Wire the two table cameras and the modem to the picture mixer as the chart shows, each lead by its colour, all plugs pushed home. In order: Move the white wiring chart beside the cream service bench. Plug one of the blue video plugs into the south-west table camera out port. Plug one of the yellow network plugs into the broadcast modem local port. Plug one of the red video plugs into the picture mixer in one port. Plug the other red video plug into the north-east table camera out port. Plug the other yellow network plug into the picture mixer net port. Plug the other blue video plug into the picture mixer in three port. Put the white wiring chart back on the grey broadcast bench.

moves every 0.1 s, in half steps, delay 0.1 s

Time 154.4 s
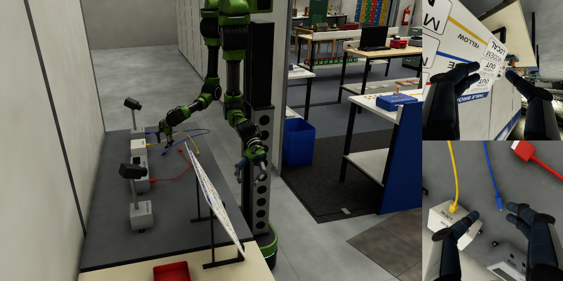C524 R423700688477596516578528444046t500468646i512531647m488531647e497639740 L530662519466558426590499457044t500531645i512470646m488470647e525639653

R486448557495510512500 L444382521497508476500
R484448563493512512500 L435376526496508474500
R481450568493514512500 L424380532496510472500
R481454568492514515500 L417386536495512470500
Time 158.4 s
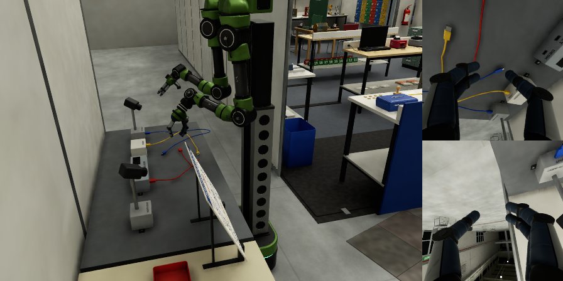C524 R408658812429571505491497400045t500468646i512531647m488530647e512639740 L446685681484599502415488449044t500531645i512470646m488470647e535639633

R549516565507512523500 L501598604500534481500
R548522561508510525500 L500602596503532482500
R540524548508508520500 L500588575502524485500
R531520534507508517500 L502568554503518489500
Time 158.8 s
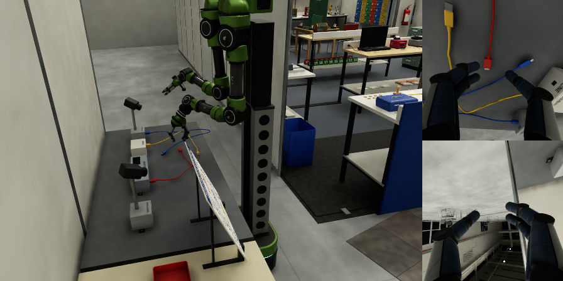C524 R415661823421561511486499401045t500468646i512531647m488530647e514638735 L445701697495600504406497466044t500531645i512470646m488470647e526640641

R520514517 L501540531
hold
hold
R504498499
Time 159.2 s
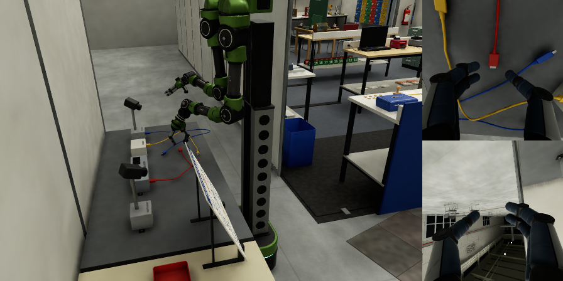C524 R417663825419557514483500401045t500468646i512531647m488530647e515638733 L445706701498600505405500470044t500531645i512470646m488470647e524640643

hold
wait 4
R503498495 L503500497
hold
hold
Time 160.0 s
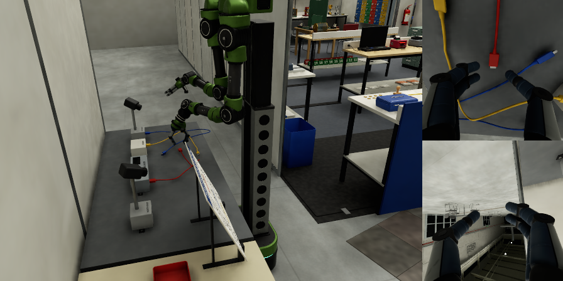C524 R417663825419557514483500401045t500468646i512531647m488530647e515638733 L445706701498600505405500470044t500531645i512470646m488470647e524640643

hold
hold
L501510491504500501500t500495500i500504500m500505500
R502498499 L504522484511500503500
L505530482514500504500t500495500i500504500m500505500
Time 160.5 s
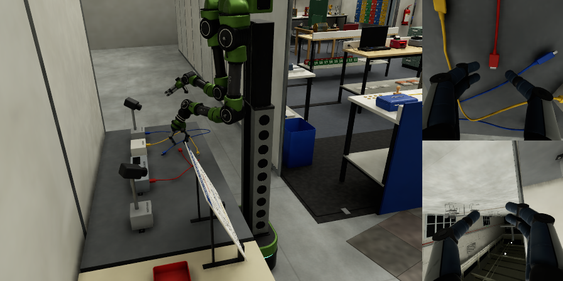C524 R417663825419557514483500401045t500468646i512531647m488530647e515638733 L445707701498600506405500470040t500529645i512471646m488473647e525640642

L505532482514502504500t500496500i500504500m500504500
L504532486511500503500t500499500i500500501m500501500
L503534491t500494498i500504499m500505499
L503532495505500503500t500499500i500503500m500501500
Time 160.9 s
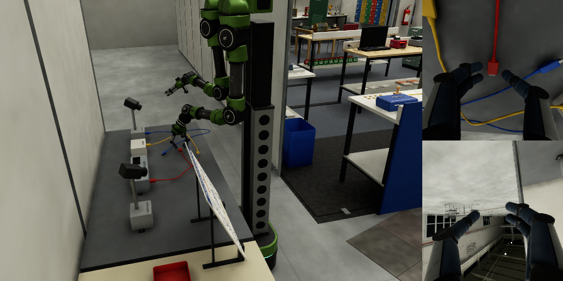C524 R418663825419557514483500401045t500468646i512531647m488530647e515638733 L446712698496599513405500470032t500525645i512474647m488477647e528640639

L503532497t500496499i500503499m500503499
Lt500502501i500501501m500499501
L503512497i500500501
hold
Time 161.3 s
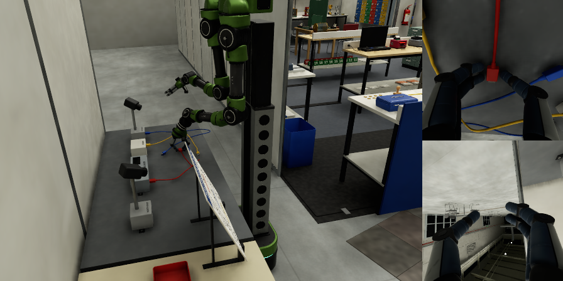C524 R418663825419557514483500401045t500468646i512531647m488530647e515638733 L446716698496599515405500470027t500522645i512478645m488478646e528640639

Li500499502m500499500
hold
Lt500502501i500498503
Lt500496501i500502502m500506500
R499498498
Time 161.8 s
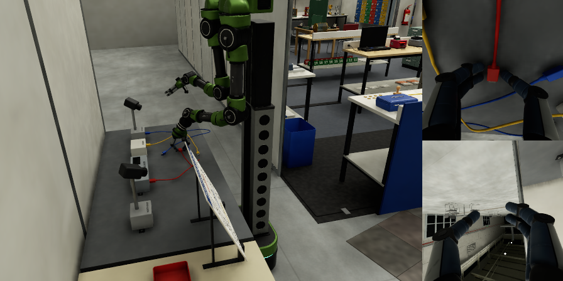C524 R418663825419557514483500401045t500468646i512531647m488530647e515638733 L446716698496599515405500470027t500523646i512478646m488478647e528640639

Lt500495500i500503501
Lt500494500m500506500
Lt500494500i500504501m500506500
Lt500499500m500501500
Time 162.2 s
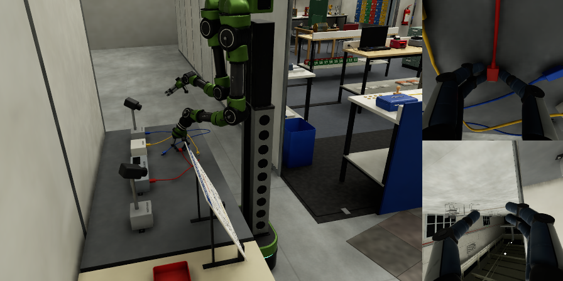C524 R418663825419557514483500401045t500468646i512531647m488530647e515638733 L446716698496599515405500470020t500518646i512478646m488484648e528640639

Lm500500499
Li500505500
Lt500492497i500503499m500507498
Lt500481492i500511497m500515495
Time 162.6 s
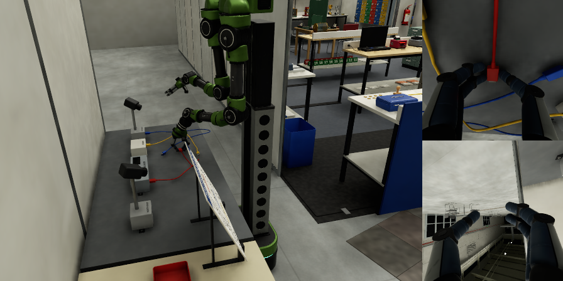C524 R418663825419557514483500401045t500468646i512531647m488530647e515638733 L446716698496599515405500470020t500518646i512479646m488484647e528640639

Lt500473487i500518494m500522491
Lt500474487i500519494m500525489
Lt500476488
Lm500526489
L501502498
L501486498
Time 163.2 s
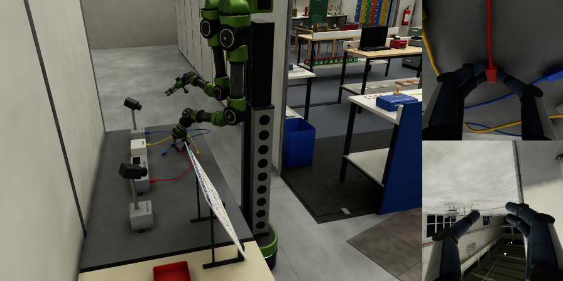C524 R418663825419557514483500401045t500468646i512531647m488530647e515638733 L446716698496599515405500470014t500514644i512481644m488484647e528640639

L499470498
L499456498t500479489i500515495m500524489
L501460498t500484493i500511497m500520492
L504474499
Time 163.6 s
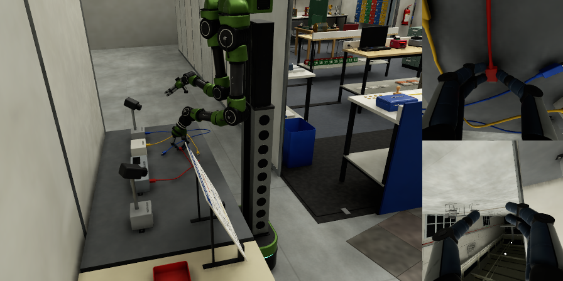C524 R417663825419557514483500401045t500468646i512531647m488530647e515638733 L446712698495599515405500470014t500514644i512481645m488484647e529640638

hold
Li500512496
hold
hold
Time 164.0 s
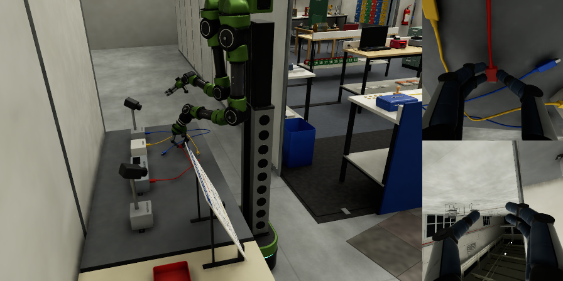C524 R417663825419557514483500401045t500468646i512531647m488530647e515638733 L446709698495599515405500470015t500514644i512481646m488484647e529640638

L511478461499486502500
L520458421500472506500
L529444389499462509500
L530440380499458509500t500482493i500513496m500521491
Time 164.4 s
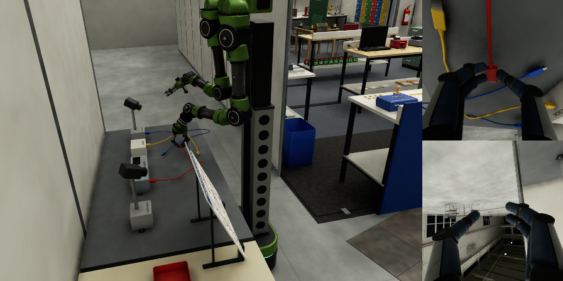C524 R417663825419557514483500401045t500468646i512531647m488530647e515638733 L448704688491599514409498459015t500514644i512481646m488484647e535639633

L531440376499458509500t500480491i500515495m500523490
L528442374498458507500t500477489i500517494m500525489
L524448373495458506500t500476488i500517493m500526488
L517454371492458502500
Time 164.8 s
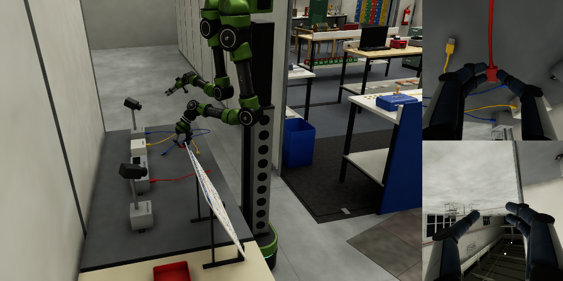C524 R418663824419557514483500401045t500468646i512531647m488530647e515638733 L453695667484598510421494439014t500515645i512482646m488484647e548636627

L510468369489460497500
L503480367483460493500
L495496366478462488500
L486506366473464485500
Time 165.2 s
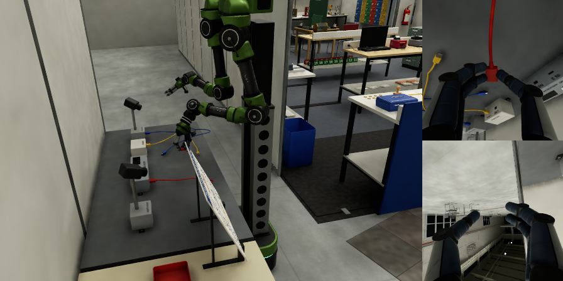C524 R418663825419557514483500401045t500468646i512531647m488530647e515638733 L454691646486599500437491423014t500515645i512482645m488484647e554635631

L481512368469466482500
L478514367469466482500
L478508367474466483500
L477498365481464485500
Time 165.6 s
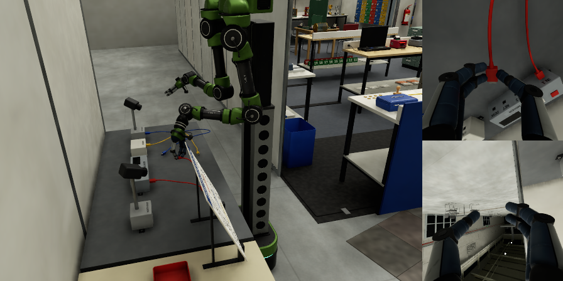C524 R417663825419557514483500401045t500468646i512531647m488530647e515638733 L451693624497599483451484414014t500515645i512482645m488484647e546638638

L480482366491462490500
L482466367498458494500
L486454371506458500500
L488450372513458502500
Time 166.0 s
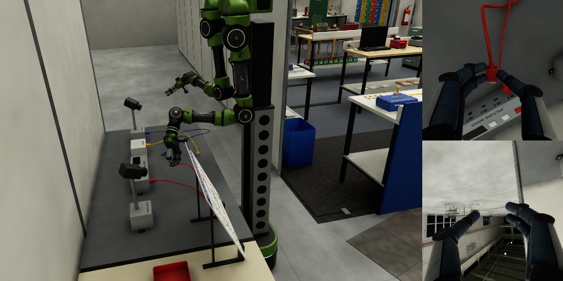C524 R417663825419557514483500401045t500468646i512531647m488530647e515638733 L448688602506598482471484406014t500515645i512482645m488484647e535639642

L490454371516460505500
L491466369519462509500
L493488368518466511500
L495510368517472514500
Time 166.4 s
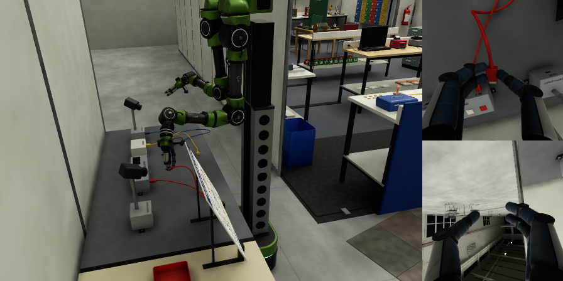C524 R417663825419557514483500401045t500468646i512531647m488530647e515638733 L446683581504600494493494400014t500515645i512482645m488484647e522640638

L498534371511478515500
L499554375507484517500
L499568381505490517500
L500578385504492520500
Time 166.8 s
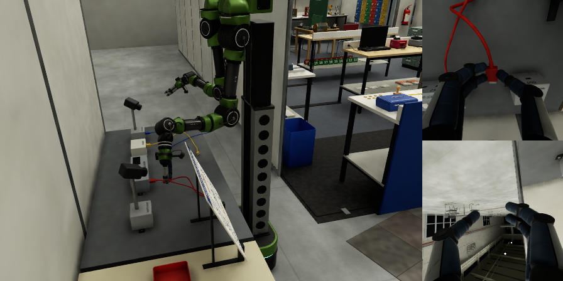C524 R417663824419557514483500401045t500468646i512531647m488530647e515638733 L445690561496600501504501400014t500515645i512482645m488485647e515639631

L499582387504494520500
L500582391504494520500
L500568410503496518500
L501550435500496515500
